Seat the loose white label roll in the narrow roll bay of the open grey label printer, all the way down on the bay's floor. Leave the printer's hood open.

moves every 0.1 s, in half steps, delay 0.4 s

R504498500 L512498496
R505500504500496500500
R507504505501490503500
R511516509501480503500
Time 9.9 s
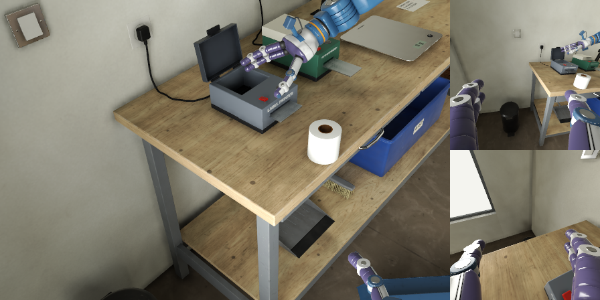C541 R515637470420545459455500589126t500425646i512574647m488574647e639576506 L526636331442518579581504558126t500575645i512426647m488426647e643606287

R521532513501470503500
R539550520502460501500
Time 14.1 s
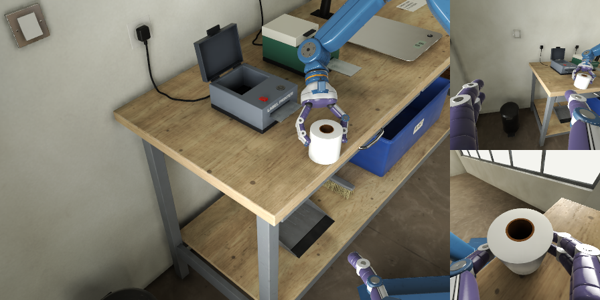C541 R552681463501557418400500498074t500449646i512540647m488540647e619596521 L526636330442518579581504558126t500575645i512426647m488426647e643606287

R501478503507524466500
R497478503509532458500
R490478503508538454500
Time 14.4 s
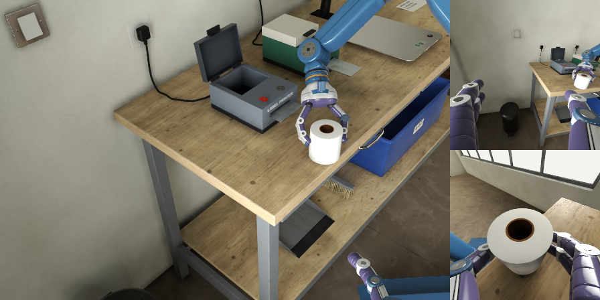C541 R552681463501557418400501499074t500450646i512540647m488540647e619596521 L526636330442518579581504558126t500575645i512426647m488426647e643606287

R484482502509540452500
R480484502510540450500
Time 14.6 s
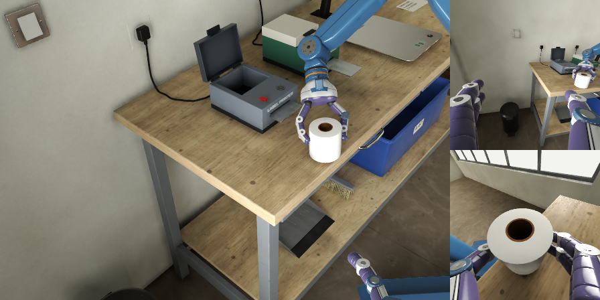C541 R552679463501559419401509505074t500450646i512540647m488540647e620595520 L526636330442518579581504558126t500575645i512426647m488426647e643606287

R476488501509540452500
R470490499510540454500
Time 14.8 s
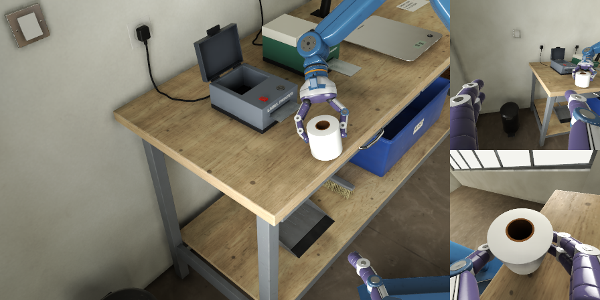C541 R550676463501561421406527520074t500450646i512540647m488540647e620592517 L526636330442518579581504558126t500575645i512426647m488426647e643606287

R468492500511542453500
R466494499510542454500
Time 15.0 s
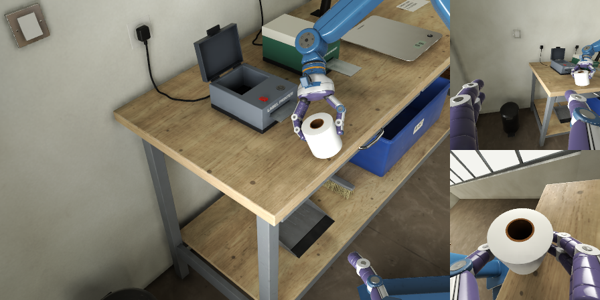C541 R549675463501563422413539531074t500450646i512540647m488540647e619591515 L526636330442518579581504558126t500575645i512426647m488426647e643606287

R461496499510542454500
R458498498510544454500
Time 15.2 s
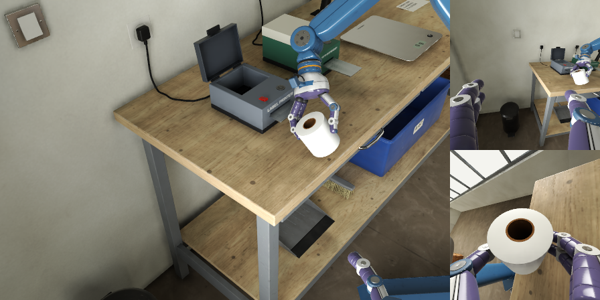C541 R546674463502566424427552544074t500450646i512540647m488540647e616590511 L526636330442518579581504558126t500575645i512426647m488426647e643606287

R458500496510544454500
R458502496510544454500
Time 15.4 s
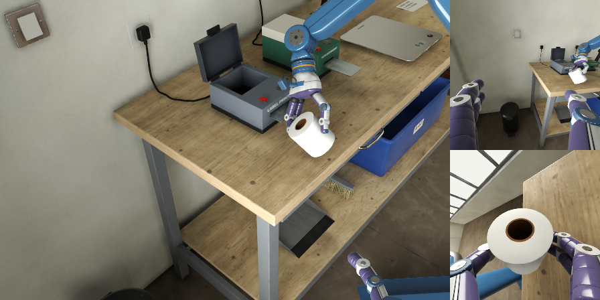C541 R542674463502568427444562555073t500450646i512540647m488540647e613589507 L526636330442518579581504558126t500575645i512426647m488426647e643606287

R458502498511544457500
R456504497511546457500
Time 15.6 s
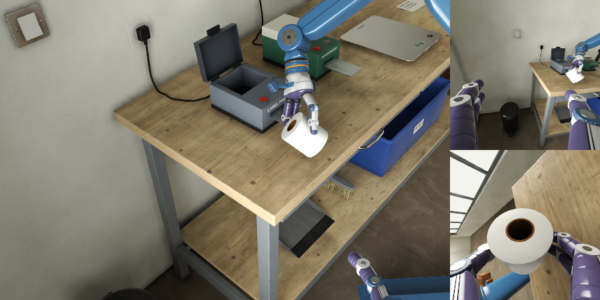C541 R537674463503571429464567565073t500450646i512540647m488540647e609589503 L526636330442518579581504558126t500575645i512426647m488426647e643606287

R458504496511546457500
R463506496510546459500
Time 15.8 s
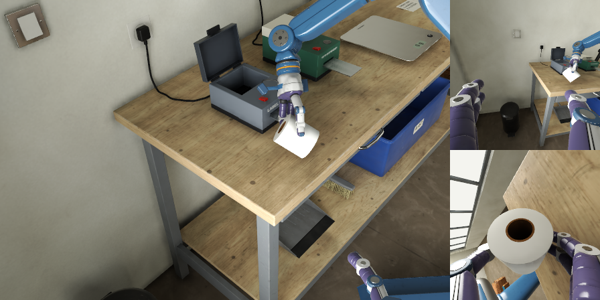C541 R532674462505573431487569572073t500450646i512540647m488540647e605591498 L526636330442518579581504558126t500575645i512426647m488426647e643606287

R465506496512546460500
R465506496513546458500
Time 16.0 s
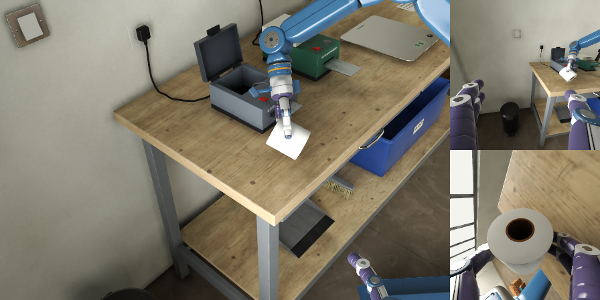C541 R527675462506574433509566575073t500450646i512540647m488540647e601594494 L526636330442518579581504558126t500575645i512426647m488426647e643606287

R469504496513546458500
R478506495512546460500
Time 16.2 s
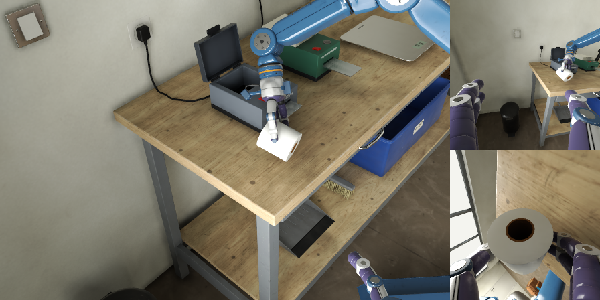C541 R522676461507576436532559574073t500450646i512540647m488540647e596597491 L526636330442518579581504558126t500575645i512426647m488426647e643606287

R490510494513548458500
R499512493513546458500
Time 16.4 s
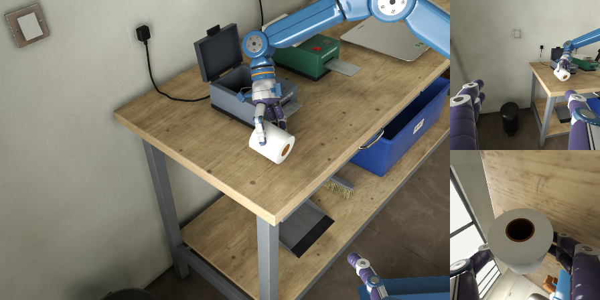C541 R516677461509578438557547568073t500450646i512540647m488540647e590604487 L526636330442518579581504558126t500575645i512426647m488426647e643606287

R504508495513540464500
R513510495510532470500
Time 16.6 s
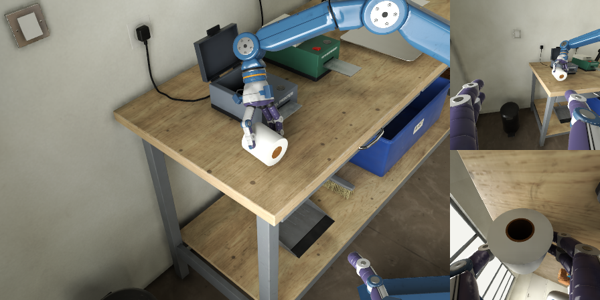C541 R513678461511579440569537562073t500450646i512540647m488540647e588606486 L526636330442518579581504558126t500575645i512426647m488426647e643606287

R521514496507520479500
R525518497503512488500
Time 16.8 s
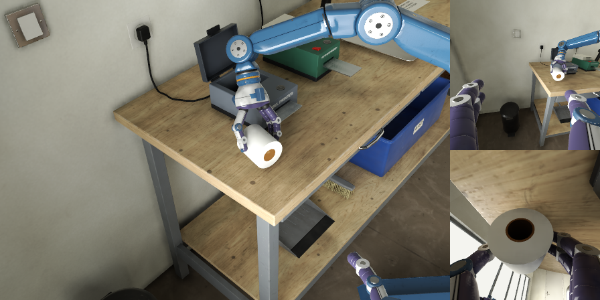C541 R511679460514580442584522550073t500450646i512540647m488540647e586611484 L526636330442518579581504558126t500575645i512426647m488426647e643606287

R527514498500506494500
R527508498
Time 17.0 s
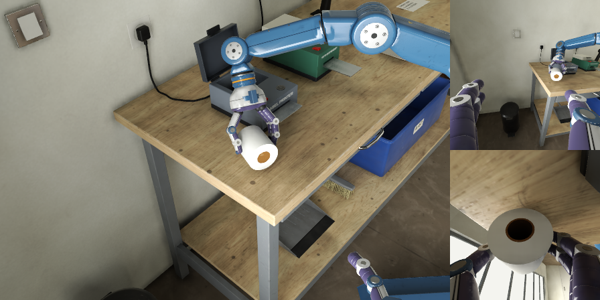C541 R509679460515581444592509538073t500450646i512540647m488540647e583616482 L526636330442518579581504558126t500575645i512426647m488426647e643606287

hold
hold
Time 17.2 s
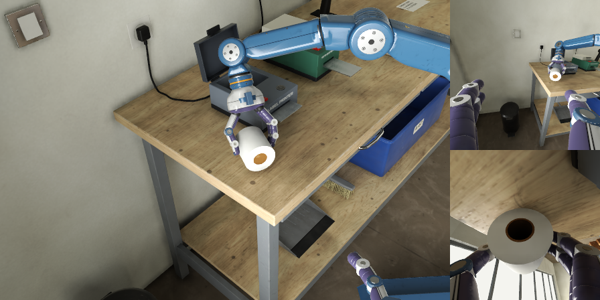C541 R508680460517582445595501530073t500450646i512540647m488540647e582618482 L526636330442518579581504558126t500575645i512426647m488426647e643606287

hold
hold
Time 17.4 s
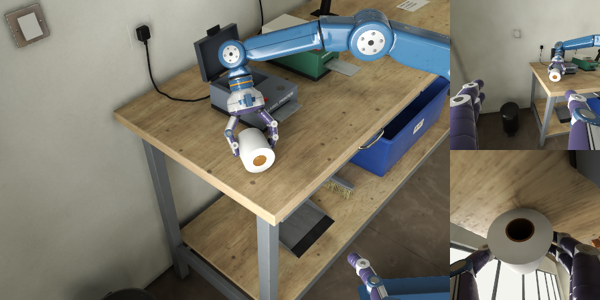C541 R508681460517582445596499528073t500450646i512540647m488540647e582618482 L526636330442518579581504558126t500575645i512426647m488426647e643606287

R529508497
hold
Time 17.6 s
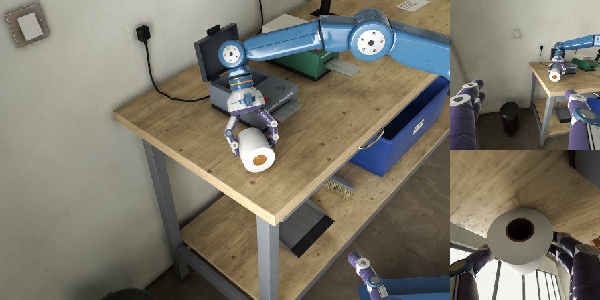C541 R508681460516582445596500528073t500450646i512540647m488540647e582618482 L526636330442518579581504558126t500575645i512426647m488426647e643606287

hold
hold
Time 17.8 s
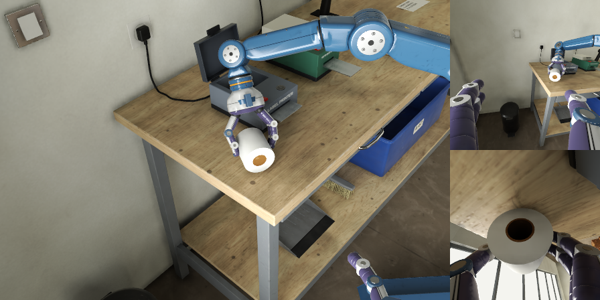C541 R508681460516582445596500528073t500450646i512540647m488540647e582618482 L526636330442518579581504558126t500575645i512426647m488426647e643606287

Rt500513500i500489499m500489499
Rt500504500i500496500m500496500
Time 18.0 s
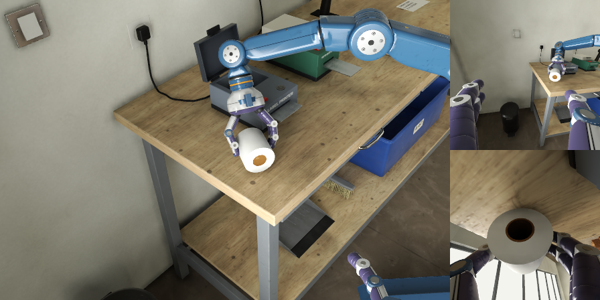C541 R508681460516582445596500528073t500450646i512540647m488540647e582618482 L526636330442518579581504558126t500575645i512426647m488426647e643606287

R526506495t500499500i500501500m500501500
R527500498t500497500i500503500m500503500
